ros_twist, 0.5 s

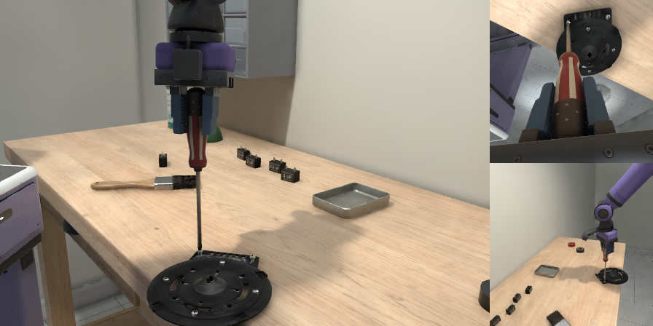R 695 92 201, 0 -17 -99, 100 -4 1, 27. Camera 836 -494 331, -12 95 -29, 99 13 1

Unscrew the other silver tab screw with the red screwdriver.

twist: {linear: {x: 0.008, y: 0.006, z: 0.000}, angular: {x: -0.02, y: -0.01, z: 2.02}}
gripper: {position: 0.018}
